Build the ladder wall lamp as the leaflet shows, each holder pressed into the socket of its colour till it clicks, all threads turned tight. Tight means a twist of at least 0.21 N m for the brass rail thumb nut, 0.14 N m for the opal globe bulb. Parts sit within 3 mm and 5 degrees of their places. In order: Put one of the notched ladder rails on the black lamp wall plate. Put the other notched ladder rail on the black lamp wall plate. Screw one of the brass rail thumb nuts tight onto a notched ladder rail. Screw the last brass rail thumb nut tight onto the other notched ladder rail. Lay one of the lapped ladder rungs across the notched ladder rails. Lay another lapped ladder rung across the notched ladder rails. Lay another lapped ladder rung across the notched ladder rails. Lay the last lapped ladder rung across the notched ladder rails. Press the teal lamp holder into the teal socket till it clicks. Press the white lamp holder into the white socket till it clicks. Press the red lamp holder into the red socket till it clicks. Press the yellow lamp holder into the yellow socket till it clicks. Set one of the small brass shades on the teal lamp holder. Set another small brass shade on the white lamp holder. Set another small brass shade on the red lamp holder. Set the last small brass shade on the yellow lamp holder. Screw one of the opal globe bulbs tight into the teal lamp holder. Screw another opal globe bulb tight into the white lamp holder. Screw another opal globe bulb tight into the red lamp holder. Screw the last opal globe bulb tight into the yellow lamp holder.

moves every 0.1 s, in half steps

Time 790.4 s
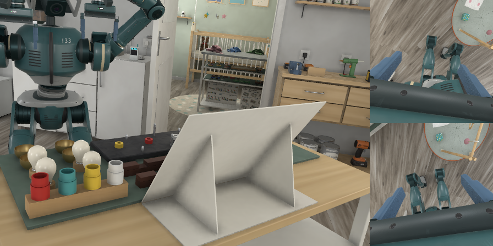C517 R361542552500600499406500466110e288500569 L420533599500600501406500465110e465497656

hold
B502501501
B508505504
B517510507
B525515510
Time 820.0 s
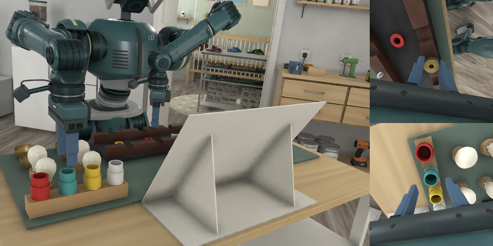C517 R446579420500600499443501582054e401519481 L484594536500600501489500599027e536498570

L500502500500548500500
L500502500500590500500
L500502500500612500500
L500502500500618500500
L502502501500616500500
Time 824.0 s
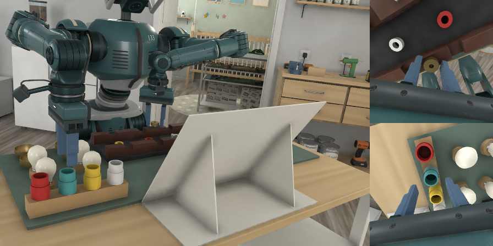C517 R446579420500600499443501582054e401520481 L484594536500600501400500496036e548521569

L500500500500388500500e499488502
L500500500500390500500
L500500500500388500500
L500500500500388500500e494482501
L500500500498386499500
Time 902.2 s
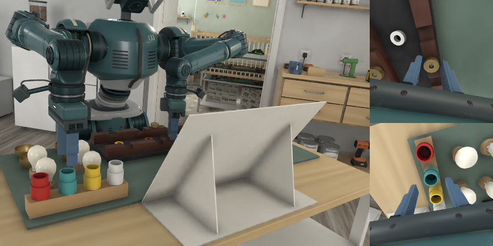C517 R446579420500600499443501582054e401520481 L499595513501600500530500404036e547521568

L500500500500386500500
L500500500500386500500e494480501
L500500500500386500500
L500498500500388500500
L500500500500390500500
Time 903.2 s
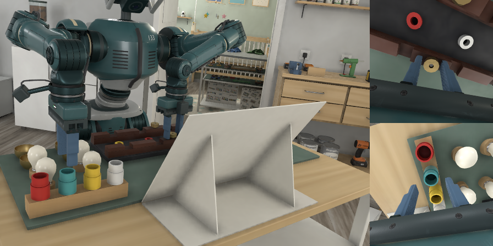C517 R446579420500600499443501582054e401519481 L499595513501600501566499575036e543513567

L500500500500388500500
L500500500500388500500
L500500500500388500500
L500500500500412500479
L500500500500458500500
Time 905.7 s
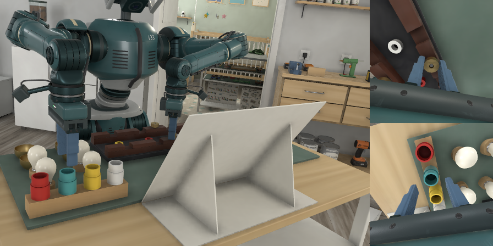C517 R446579420500600499443501582054e401519481 L499595513500600500483500401027e547522568

L500500500500614500500
L500500500500612500500
L500500500500614500500e502504501
L500500500500612500500
L500500500500614500500
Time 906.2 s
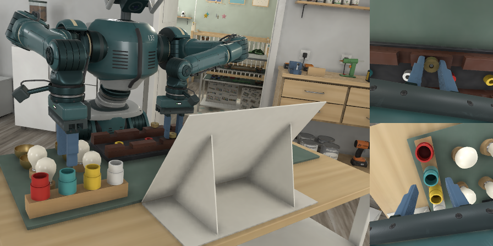C517 R445579420500600499443500582054e401520481 L499595513500600500406500466027e548525568

L500500500500612500500
L500500500500612500500
L500500500500614500500
L500500500500586500500
L500500500500542500500
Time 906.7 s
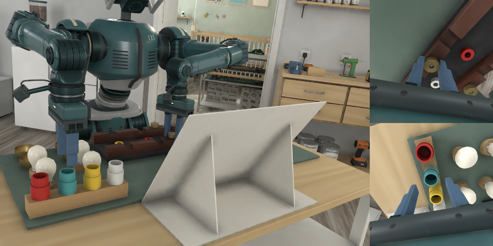C517 R446579420500600499443501582054e401520481 L499595513500600501416499554027e549528568

hold
hold
L500500500500500500510
L500500500500500500509
hold
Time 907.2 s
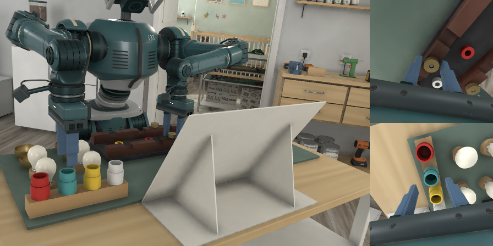C517 R446579420500600499443501582054e401520481 L499595513500600501417499555036e549528568

hold
L500500500500492500500
L500500500500452500500e497490498
L498498499500410500500
L498498499500390500500
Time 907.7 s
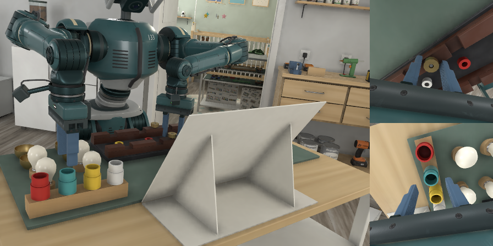C517 R446579420500600499443501582054e401519481 L499595513500600500401500513036e548527568

L500502500500386500500
L500502500500386500500
L500500500500386500500e497486500
L500498500500386500500
L500498500500386500500
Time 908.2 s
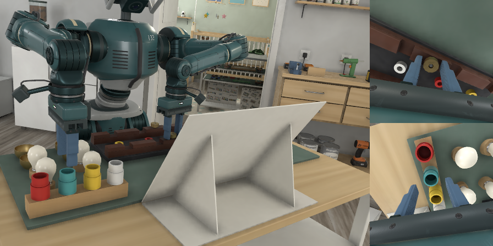C517 R445579420500600499443500582054e401520481 L499595513500600500441500419036e548524568

L500500500500386500500
L500500500500384500500
L500500500500386500500e496486499
L500500500500386500500
L500500500500388500500
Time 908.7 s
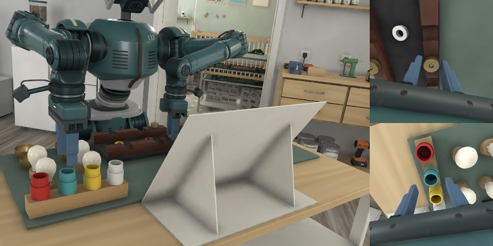C517 R446579420500600499443501582054e401520481 L499595513501600500542500409036e547521568

L502500501500386500500
L500500500500384500500e493480500
L500500500500386500500
L500500500500388500500
L500500500500386500500
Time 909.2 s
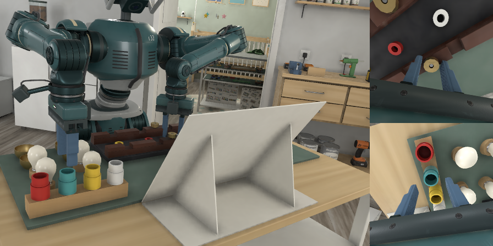C517 R446579420500600499443501582054e401520481 L499595513500600501600500494036e545517567

L500500500500386500500
L500500500498386499500
L499500502500388500500e490476500
L499500502500392500479
L501500498500432500500
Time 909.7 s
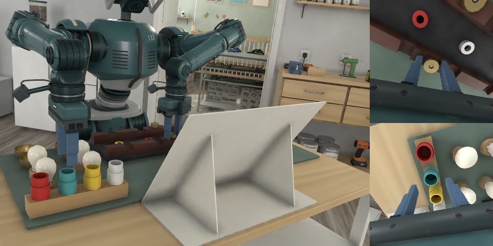C517 R446579420500600499443501582054e401520481 L499595513501600501558499581030e543512567

hold
hold
L500500500500508500500
L500500500500546500500
L500500500500590500500
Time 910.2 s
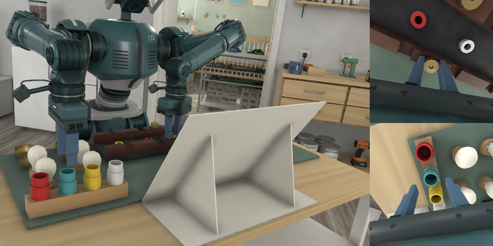C517 R446579420500600499443501582054e401520481 L499595513500600501573499568027e543513567

L501500498500608500500
L501500498500610500500
L501500498500612500500
L501500498500612500500e506510502
L501500498500610500500
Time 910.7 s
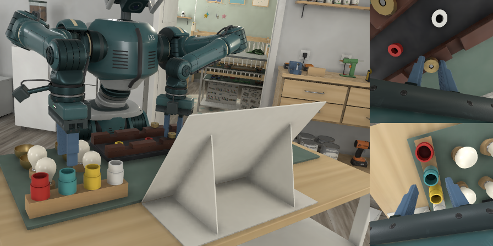C517 R446579420500600499443501582054e401520481 L499595513501600501596500470027e545517567

L498500499500612500500
L498500499500612500500
L498500499500612500500
L498500499500612500500
L498500499500612500500e505506503
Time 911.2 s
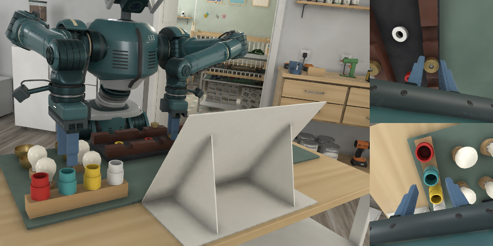C517 R446579420500600499443501582054e401520481 L499595513501600500522500402027e547522568

L498500499499612502500
L498500499499608502500
L498500499500582500500
L498500499500556500500
L500500500500542500500
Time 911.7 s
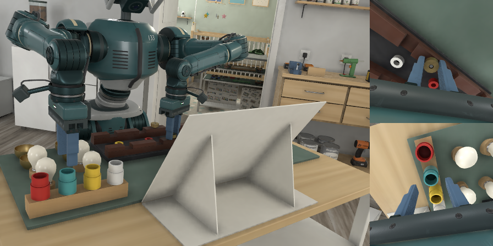C517 R446579420500600499443501582054e401520481 L499595513500600500448500415027e548524568

L500500500500538500500
L500500500500538500500
L500500500500538500500
L500500500500538500500
L500500500500538500500
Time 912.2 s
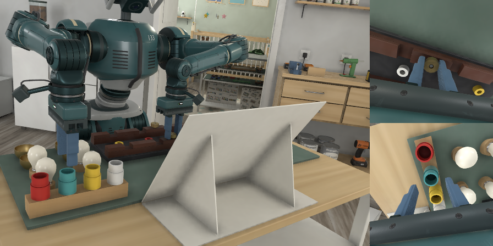C517 R446579420500600499443501582054e401520481 L499595513500600500421500438026e548525568

L500500500500538500500
L500500500500538500500
L500500500500538500500e498496499
L500500500500536500500
L499500502500526500500
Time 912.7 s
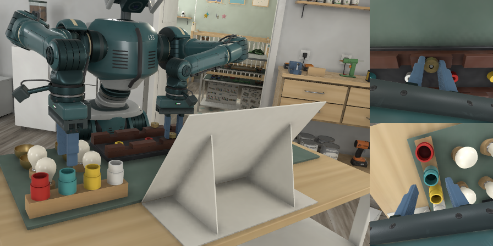C517 R446579420500600499443501582054e401519481 L499595513500600500406500466026e548525568

hold
hold
L500500500500520500500
L500500500500538500500
L500500500500544500500
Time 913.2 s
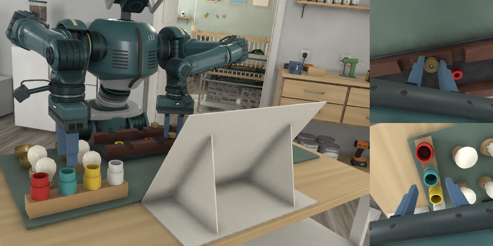C517 R446579420500600499443501582054e401519481 L499595513500600500401500485027e548526568

L500500500500544500500
L500500500500544500500
L500500500500540500500
L500500500500526500500
hold
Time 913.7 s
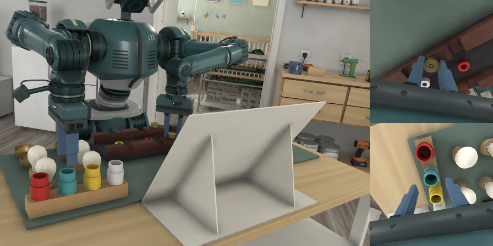C517 R446579420500600499443501582054e401519481 L499595513500600500401500516027e548527568

hold
L500500500500500500510
L500500500500500500509
hold
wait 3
L500500500500494500500
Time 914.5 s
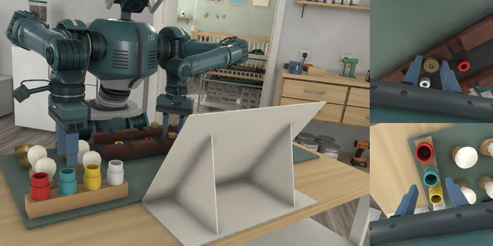C517 R446579420500600499443501582054e401519481 L499595513500600500401500516036e548527568

L500500500500456500500
L500500500500416500500
L500500500500398500500e499486502
L500500500500404500479
L500498500500438500500
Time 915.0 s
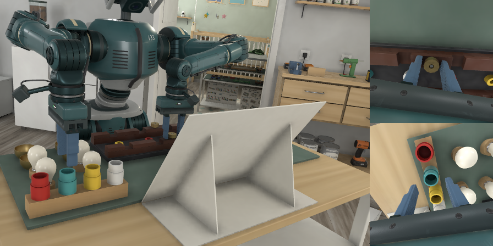C517 R446579420500600499443501582054e401519481 L499595513500600500413500450036e548525568

L500500500
hold
hold
hold
hold
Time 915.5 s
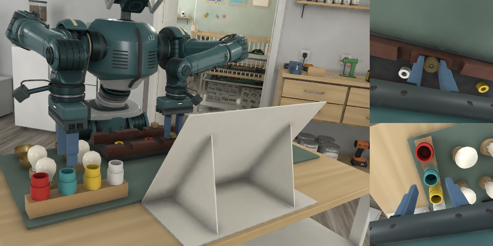C517 R446579420500600499443501582054e401519481 L499595513500600500419500442027e548525568

hold
L500500500500502500500
L500500500500514500500
L500500500500530500500
L500500500500538500500
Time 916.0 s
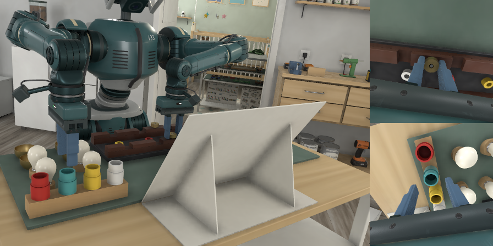C517 R446579420500600499443501582054e401519481 L499595513500600500411500455026e548525568

L500500500500536500500
L500500500500536500500
L500500500500538500500
L500500500500526500500
hold
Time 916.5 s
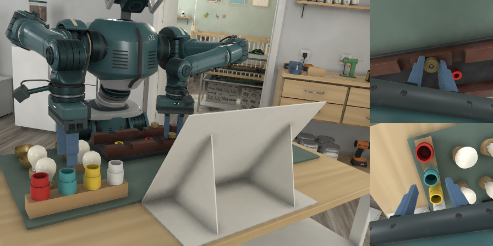C517 R446579420500600499443501582054e401519481 L499595513500600500402500479027e548526568

hold
L500500500500518500500
L500500500500536500500
L500500500500544500500
L500500500500546500500
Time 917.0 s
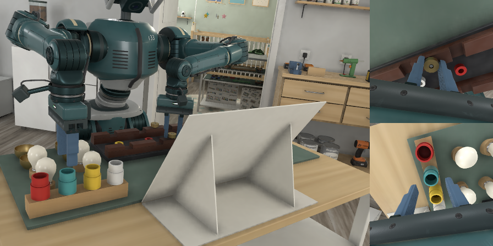C517 R446579420500600499443501582054e401519481 L499595513500600500400500504028e548527568

L500500500500544500500
L500500500500540500500
L500500500500524500500
hold
L500500500500502500500
